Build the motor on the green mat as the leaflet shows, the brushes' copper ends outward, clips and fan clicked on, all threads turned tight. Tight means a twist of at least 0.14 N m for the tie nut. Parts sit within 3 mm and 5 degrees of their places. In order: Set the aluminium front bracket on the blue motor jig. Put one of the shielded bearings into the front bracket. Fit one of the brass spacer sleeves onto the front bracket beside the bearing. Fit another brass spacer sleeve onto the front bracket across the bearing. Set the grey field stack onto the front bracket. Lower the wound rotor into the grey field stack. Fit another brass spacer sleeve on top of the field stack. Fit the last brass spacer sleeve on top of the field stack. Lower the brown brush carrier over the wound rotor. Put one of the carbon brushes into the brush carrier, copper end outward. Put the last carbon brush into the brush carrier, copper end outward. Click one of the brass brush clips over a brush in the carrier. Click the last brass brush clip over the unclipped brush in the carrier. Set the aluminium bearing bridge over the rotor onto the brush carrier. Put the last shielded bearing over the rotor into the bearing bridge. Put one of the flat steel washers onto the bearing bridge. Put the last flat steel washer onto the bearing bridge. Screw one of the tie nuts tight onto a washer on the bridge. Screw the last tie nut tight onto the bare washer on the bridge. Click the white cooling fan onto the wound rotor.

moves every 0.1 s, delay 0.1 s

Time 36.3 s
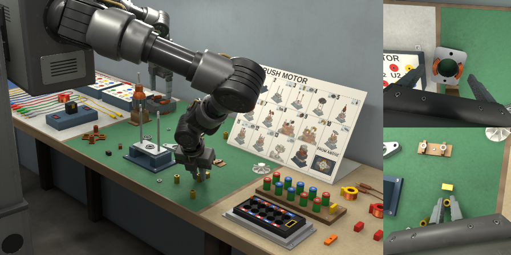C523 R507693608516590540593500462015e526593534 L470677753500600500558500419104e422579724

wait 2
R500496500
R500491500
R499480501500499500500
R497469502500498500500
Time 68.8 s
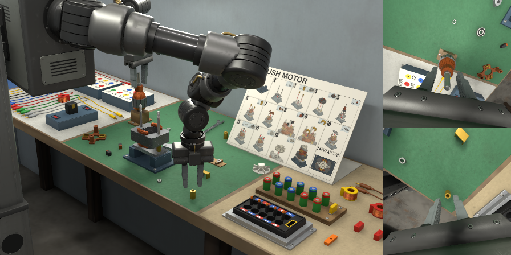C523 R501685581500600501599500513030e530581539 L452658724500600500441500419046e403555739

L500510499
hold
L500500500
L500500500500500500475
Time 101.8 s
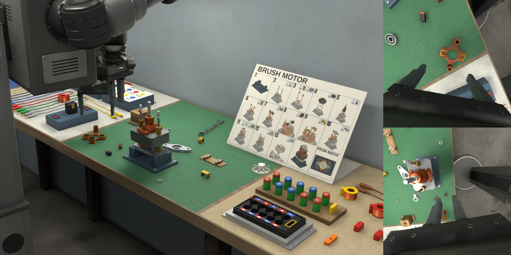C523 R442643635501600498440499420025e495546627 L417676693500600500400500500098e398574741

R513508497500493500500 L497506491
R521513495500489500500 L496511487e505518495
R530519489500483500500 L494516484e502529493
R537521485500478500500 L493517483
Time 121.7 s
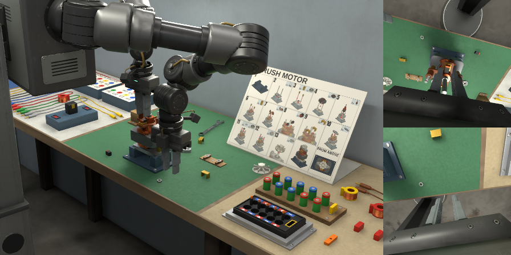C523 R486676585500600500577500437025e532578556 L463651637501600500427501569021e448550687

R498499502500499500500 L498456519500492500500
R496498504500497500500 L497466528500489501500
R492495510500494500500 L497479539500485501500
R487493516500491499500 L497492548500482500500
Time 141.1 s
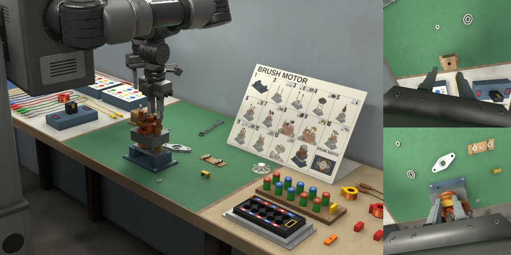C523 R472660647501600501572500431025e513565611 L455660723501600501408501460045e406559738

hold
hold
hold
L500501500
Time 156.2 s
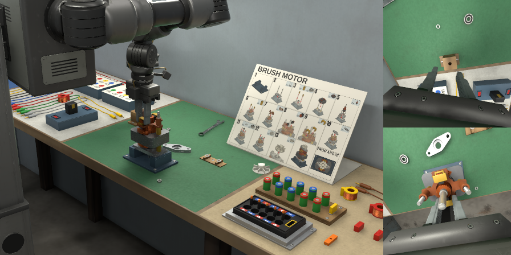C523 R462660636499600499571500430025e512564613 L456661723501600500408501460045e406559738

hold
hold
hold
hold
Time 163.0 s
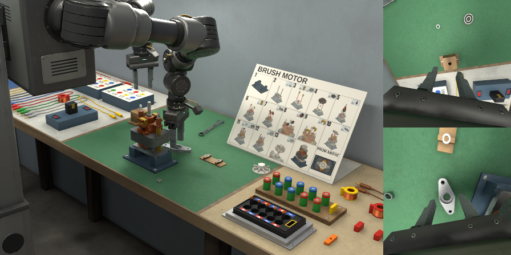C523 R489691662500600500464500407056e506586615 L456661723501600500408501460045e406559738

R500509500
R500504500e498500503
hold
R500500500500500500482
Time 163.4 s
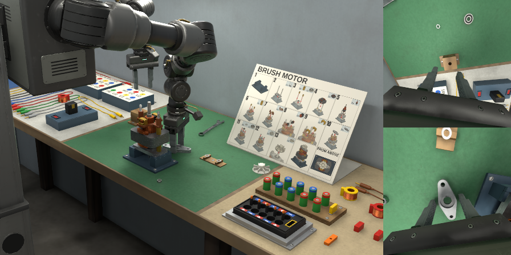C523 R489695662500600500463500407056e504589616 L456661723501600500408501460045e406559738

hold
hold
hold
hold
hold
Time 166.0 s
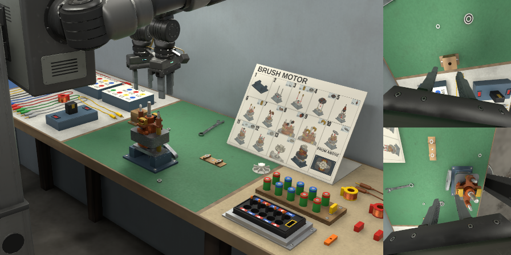C523 R479641653501600501447501415036e513549610 L456661723500600500408501460045e406559738

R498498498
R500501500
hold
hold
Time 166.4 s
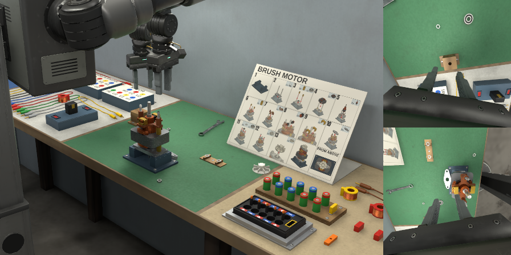C523 R478639652501600500445500416037e512544609 L456661723501600500408501460045e406559738

hold
R499499499500500500519
R500500500
hold
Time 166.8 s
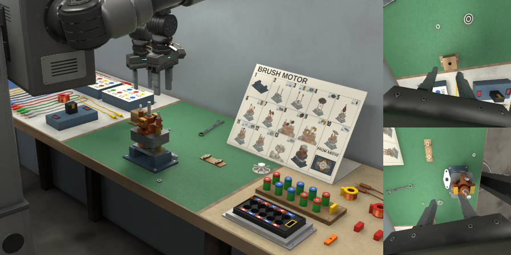C523 R477639651500600500445500416052e512545609 L456661723501600500408501460045e406559738

hold
hold
hold
hold
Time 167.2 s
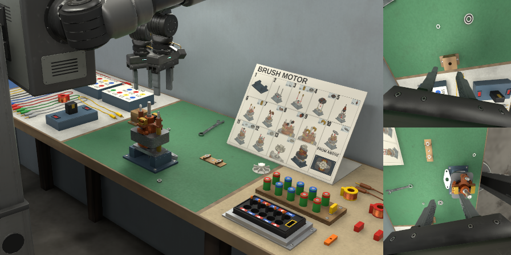C523 R478640652500600500445500416056e512545609 L456661723501600500408501460045e406559738

hold
hold
R500496500
R500492500500499500540
R500488500501496501540
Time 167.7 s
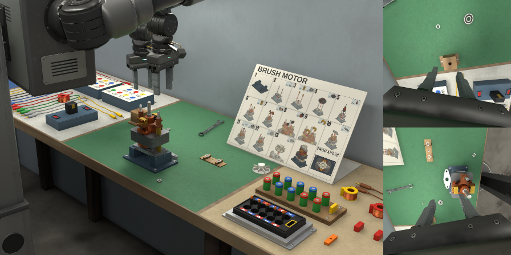C523 R478639652500600500445500416056e512544609 L456661723501600500408501460045e406559738

R500488500502492502540
R501495501502485505540
R502505501503478507528
R502516501503472509500
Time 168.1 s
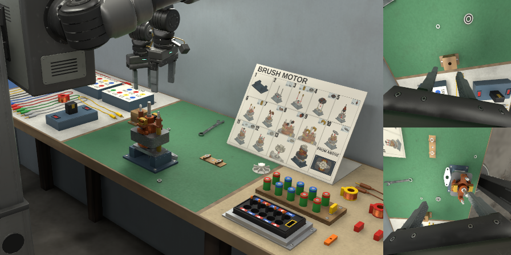C523 R478636652496600502458500409104e514542606 L456661723501600500408501460045e406559738

R502523501503468510500
R502528501501466511500
R502530500500465512500e502520503
R502535500499465512500e496521511
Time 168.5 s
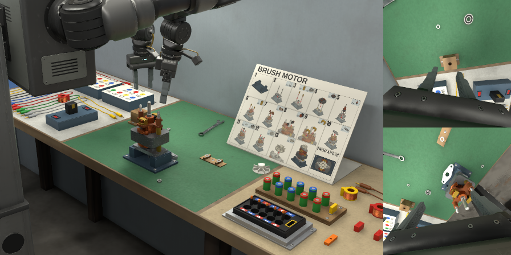C523 R479643652483599500495500400110e518550603 L456661723501600500408501460045e406559738

R502540499498465511500e490525519
R502546499497466510500e482528528
R503550499496468510500
R504554498496472508500
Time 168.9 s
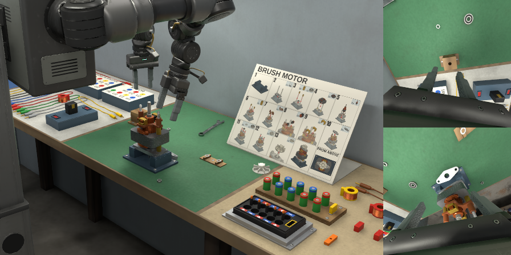C523 R479659652471595486541499409110e514559610 L456661723501600500408501460045e406559738

R503554498496477506500e469547528
R502548499497483504500e470547521
R501540499498488503500e474544515
R502528499499493501500e481530509
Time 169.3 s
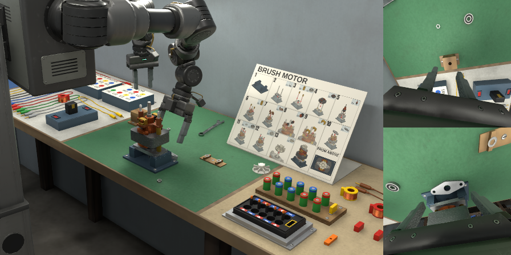C523 R481679652468590471568500427110e502576622 L456661723501600500408501460045e406559738

R501517499499496500500e487519503
Re493509502
R500502499
hold
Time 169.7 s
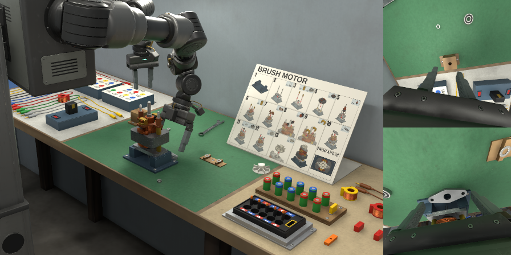C523 R481687651469589467573500432110e496585625 L456661723501600500408501460045e406559738

hold
hold
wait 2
R498504499
R497508498
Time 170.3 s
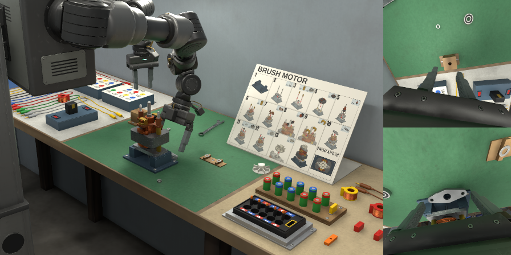C523 R481687651470590467573500432110e496585625 L456661723501600500408501460045e406559738

R496512497
R497512496e498512496
R497511496e498514495
R498508497
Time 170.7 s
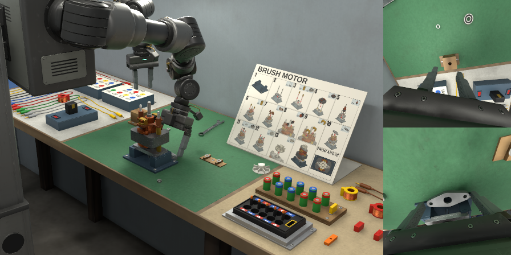C523 R480692650470590467573500432110e495589624 L456661723501600500408501460045e406559738

R498505498
R499502499
hold
hold
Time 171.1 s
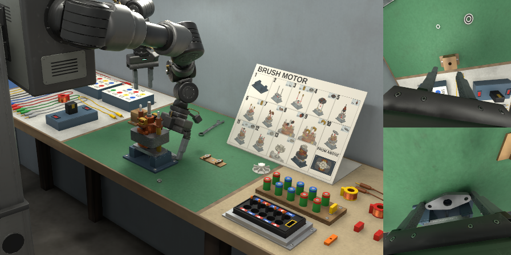C523 R479694649470590467573500432110e494592623 L456661723501600500408501460045e406559738

R500500500500500500488
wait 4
R500499500500500500492
hold
hold
hold
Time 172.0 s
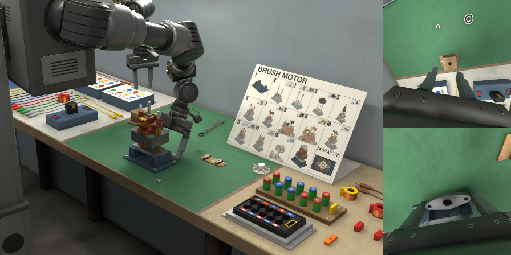C523 R479694649470590467573500432104e494592624 L456661723501600500408501460045e406559738

R501497500
R502492502
R504483505501501501500
R506473509503501501500
R509463513505502503500
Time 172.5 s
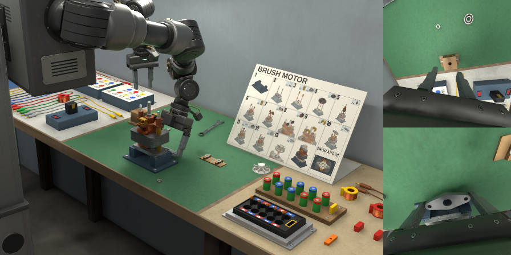C523 R480692650470590468573500432104e495589623 L456661723501600500408501460045e406559738

R511455517508504505500
R511451520512506508500
R511452522517506510500 L500499499500500500513
R508457522520507513500 L501497498499500500500
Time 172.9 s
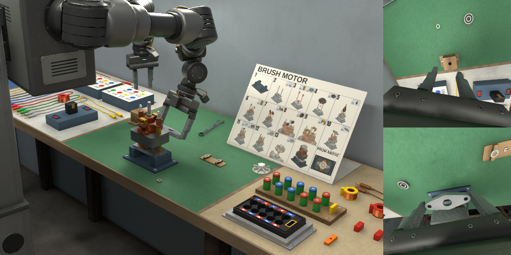C523 R484674657463590479569512429104e505578618 L456661723501600500408501460045e406559738

R506464520523508515500 L501495497498499499500
R503471517524508517500 L502489493495498497500
R501476514526507518500 L504484488491497496500
R499479511526506518500 L507478481486495493500
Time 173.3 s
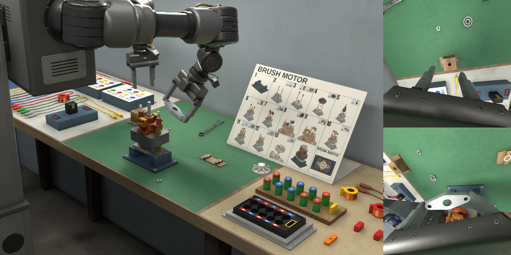C523 R486661664448585505559540430104e520576600 L456660722501600498409501459058e404558739

R498480508526506518500 L509476475481493491500
R498480507526505519500 L512475469477492488500
R497480506527504520500 L514475466475492486500
R497480506527503520500 L516477464475491485500
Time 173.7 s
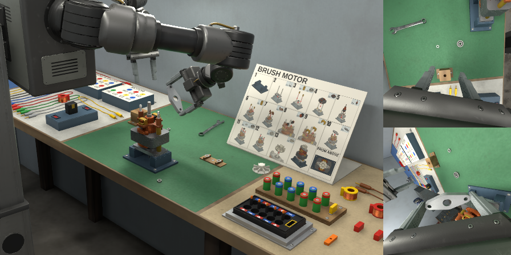C523 R486651669430559540537578449104e526587580 L460650713515596475413501451058e394558743

R498480504526502520500 L518478463474490484500
R498479503526501520500 L520481462475490482500
R499480502525501520500 L521482462475491481500
R499482502523500519500 L521485462476491481500
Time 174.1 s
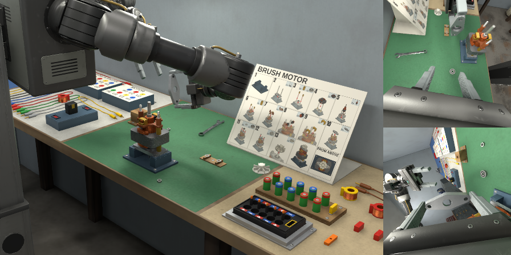C523 R485643671420522557512597480104e524601570 L467641698538577449420501440058e382568748

R499484501521499517500 L522486462477491481500e483542497
R499488501517499514500 L521489465479491481500e489542494
R499493500512499511500 L520491469481492482500
R500496500507499507500 L515495475485493486500
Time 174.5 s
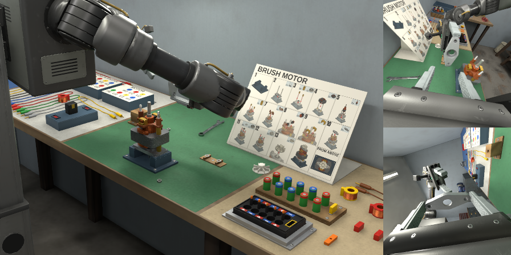C523 R485636671419486557489599509104e517612571 L475635684561547436427501431058e375583747

R500498500504499504500 L512496481489495489500
L507498488494497493500
R499500500 L504499493497498496500
hold
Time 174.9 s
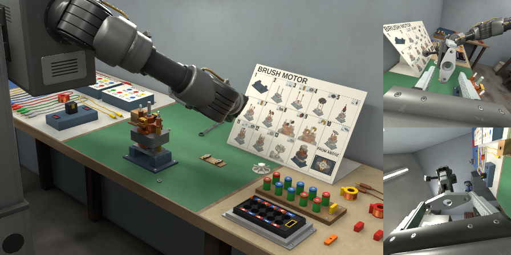C523 R485635671420477555482597515104e515616573 L480634676571526435432500426058e375595744

hold
hold
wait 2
L503501497499501500500
L506502493
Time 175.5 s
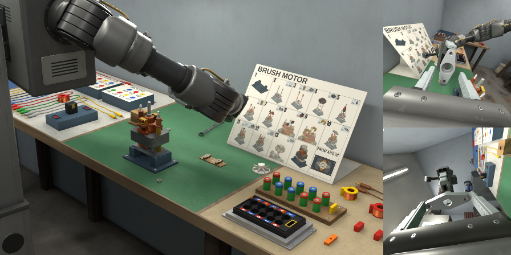C523 R485635671420477555482597515104e515616573 L481634675572525435433500426058e375596743

L510503489499501500500
L512504488499501500500
L511504490
L508503492
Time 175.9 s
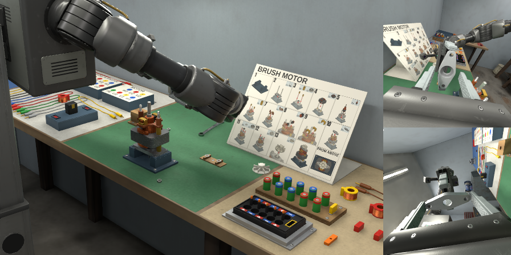C523 R485635671420477555482597515104e515616573 L485635671571523434432499427058e379598742

L504501496
hold
hold
L500500500500500500479
hold
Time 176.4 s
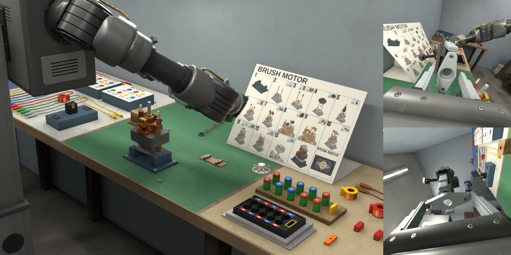C523 R485635671420477555482597515104e515616573 L486636670571523434432499427058e381599740

hold
hold
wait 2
L500500500500500500494
hold
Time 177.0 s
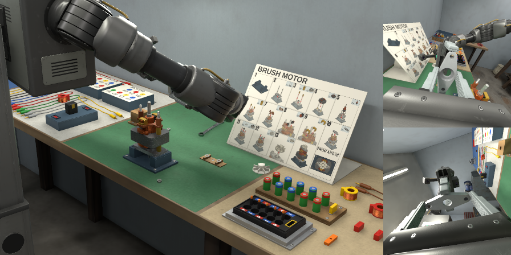C523 R485635671420477555482597515104e515616573 L486636670571523434432499427041e382599740

hold
R500500500501500500510
hold
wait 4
R503500497
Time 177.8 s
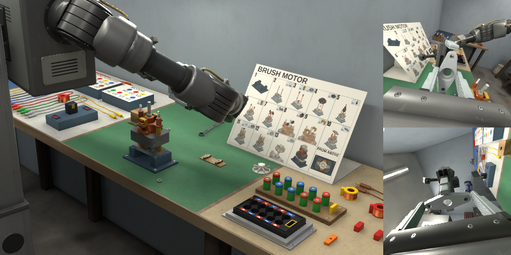C523 R485635671420476555482597516110e515616573 L487636670571523434432499427041e382599740

R507502494
R514504490
R518505488
R516505490499500499500
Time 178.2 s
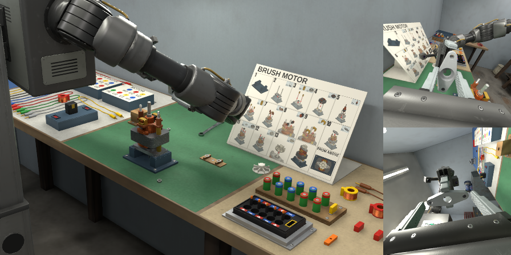C523 R489636668420476555482597516110e515615572 L486636670571523434432499427041e382599740

R511506492498500498500
R511510491497501496500 L499499499501500501500
R514515487494501492500 L498498497502500502500
R519520483490502486500 L497497494505500505500
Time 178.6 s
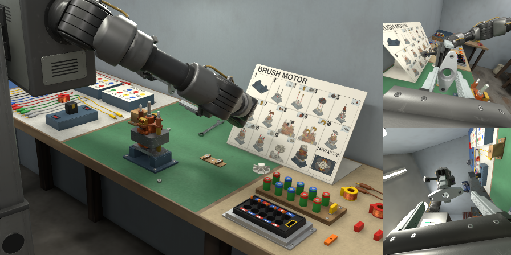C523 R494640665420481556486598513110e517613570 L486636670571524434432499427041e382599740

R522524480486503481460 L495496489508500509500
R522526478483503477460 L492495484512501514500
R521527477480503475460 L489495480516501518500
R520526478479503473500 L486495477519501521500
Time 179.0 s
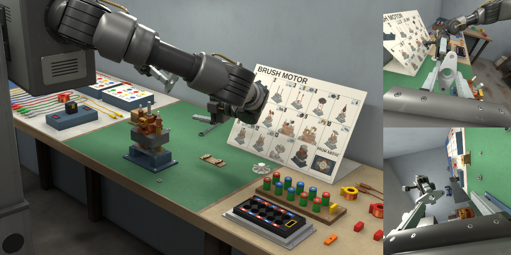C523 R502649657421514560512599494110e524603564 L484634665566542438432498427041e385592742

R520526478479504473500 L484495475522501523500e558440487
R520526477478504473500 L483494474523501525500e568429477
R521525476478504474500 L483494475524501525500
R522525476477503474460 L482495475524500525500
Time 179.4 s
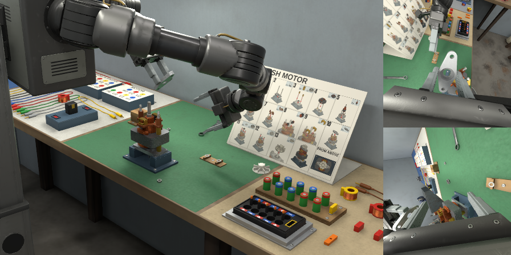C523 R510660648437557553545582465088e530588558 L478632656547575454432498427041e405571738

R522523476477503474460 L482496476524500524500
R521523476477503474460 L482503478523500524500
R521522476477503475466 L483511480522501522500
R521520477477503476500 L485521483518501518500
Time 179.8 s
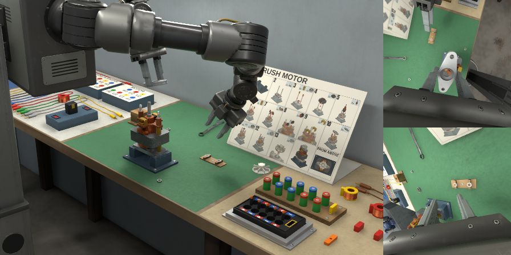C523 R519669638465588533566548442040e532577561 L471632647519597482432499427041e431548716

R520517478478503478500 L489527486514501514500
R517513482481502481500 L492528492509500509500
R513508486485502485500e495493528 L495524496505500505500
R508503492490501490500e495492520 L497517498
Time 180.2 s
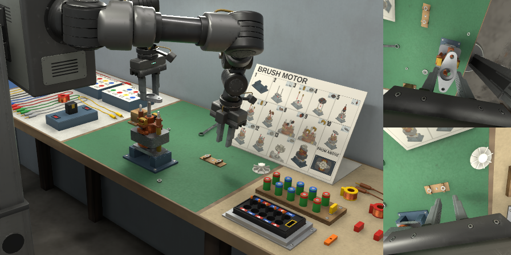C523 R527675630492599508572511432027e531573572 L467642642502600499431501427041e444547695

R504501495494501494500 L499511499
L500505499500500500500
R500501498499500499500
hold
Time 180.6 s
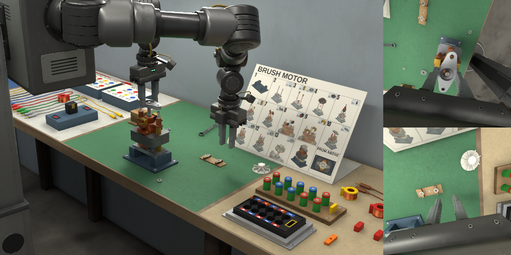C523 R529676628500600500572500430027e530571578 L467646642501600500431500427041e446551693

L500499500
hold
hold
hold
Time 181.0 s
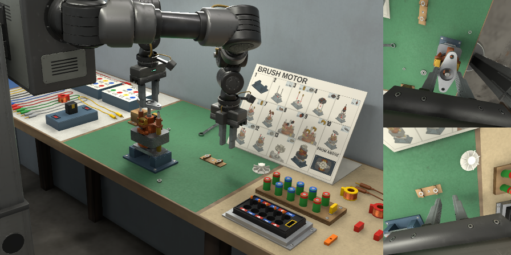C523 R529676628500600500572500430027e530571578 L467646642501600500431500427041e446551692

hold
L500501500
L500502500
L500504500
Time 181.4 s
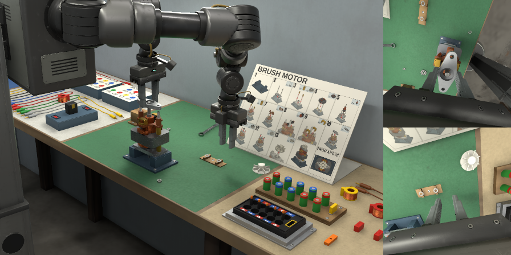C523 R529676628500600500572500430027e529571578 L467647642501600500431500428041e446551693

L500505500
R499500500 L499506500
L499505500
L500504500
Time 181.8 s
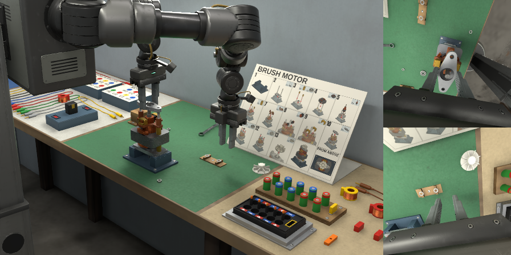C523 R529676628500600500572500430027e529571578 L467649642501600500431500428041e446553692

L500503500
hold
hold
hold
L500505500
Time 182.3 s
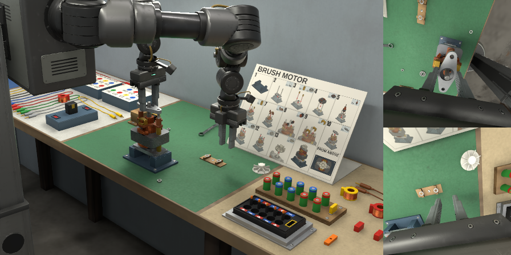C523 R529676628500600500572500430027e529571578 L467650642501600500431500427041e446554692

L500510500
L499511500
L499509500
hold
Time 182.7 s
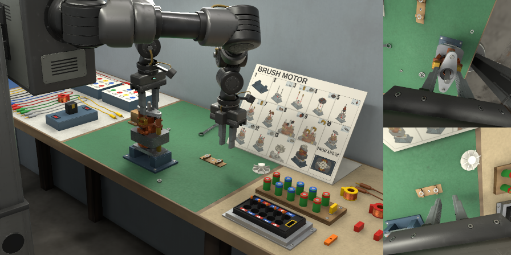C523 R529676628500600500572500430027e529571578 L467653642501600500431500427041e447556692

L500502500500500500510
hold
hold
hold
hold
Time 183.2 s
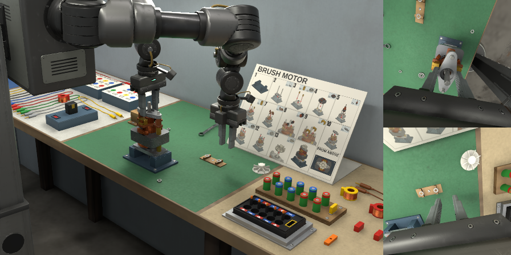C523 R529676628500600500572500430027e529571578 L467654642501600500431500427041e447557692

hold
hold
hold
L499496500
L499490500
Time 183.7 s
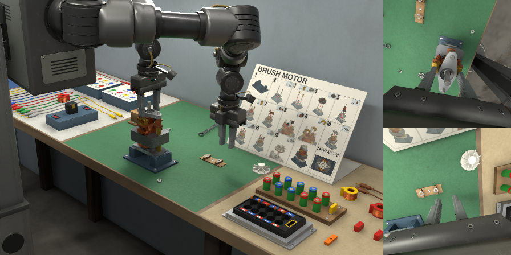C523 R529676628500600500572500430027e529571578 L467654642501600500431500427051e447557692

L500480501
L500471502500500500494
L499466506
L498467512500499500500
